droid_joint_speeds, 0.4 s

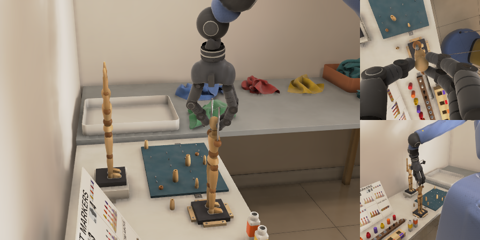R joints 135 8 -118 109 -67 38 -2, 638 43 295, -2 -16 -99, -99 -10 4, 17, tips 0 -20 176, 15 19 178, -15 19 178. Torso joints 565. Camera 471 1027 709, 23 -89 -39, -97 -26 2

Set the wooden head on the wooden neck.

[0.00, 0.00, 0.00, 0.00, 0.00, 0.00, 0.00, 0.86, 0.000, -0.021, 0.003, 0.000, 0.015, 0.000, 0.000, 0.017, 0.000, 0.000]
